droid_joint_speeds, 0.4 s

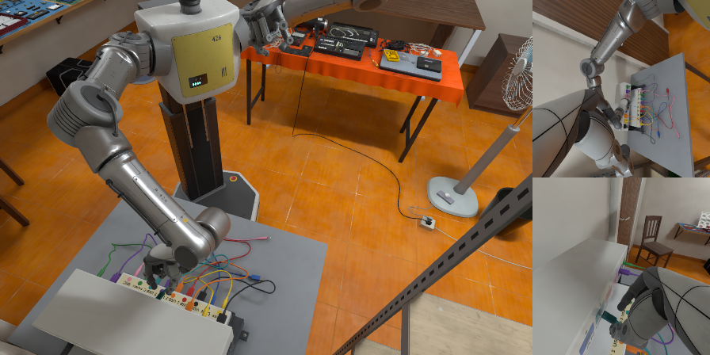R joints 95 53 -124 67 -84 89 3, 644 -454 178, 27 -35 -90, -84 -55 -3, 13, tips 15 30 134, 16 71 136, 7 47 80, -11 44 72. L joints 100 62 -41 134 105 -73 -2, 446 30 567, 50 0 -86, 13 99 8, 16, tips 16 -28 122, 17 -74 124, 7 -47 80, -11 -44 71. Torso joints 770. Base. Camera 998 -435 923, -50 42 -76, 60 80 4

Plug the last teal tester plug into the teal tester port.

[0.00, -0.07, -0.05, 0.02, -0.08, 0.00, 0.25, 0.88, 0.000, 0.000, 0.000, 0.000, 0.000, 0.000, 0.000, 0.000, 0.000, 0.000, 0.000, 0.000, 0.00, 0.00, 0.00, 0.00, 0.00, 0.00, 0.00, 0.84, 0.000, 0.000, 0.000, 0.000, 0.000, 0.000, 0.000, 0.000, 0.000, 0.000, 0.000, 0.000, 0.000, 0.000, 0.000, 0.000]
